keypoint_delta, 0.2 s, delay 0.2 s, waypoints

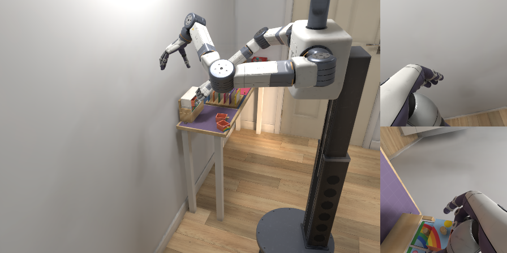R -4 871 1712, -60 76 27, -42 -1 -91, 50, tips 15 2 124, 15 91 126, 6 44 71, -10 40 62, -22 39 56. L -101 498 1351, 0 100 0, 99 0 -14, 96, tips 15 12 123, 21 -106 124, 4 -106 125, -13 -107 122, -28 -104 102. Camera 1020, -4 53 85, 100 7 0

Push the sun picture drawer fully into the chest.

R528501531495496497498496506t500500500i500500500m500500502r500500503l501500502 L502500500499500500499499500
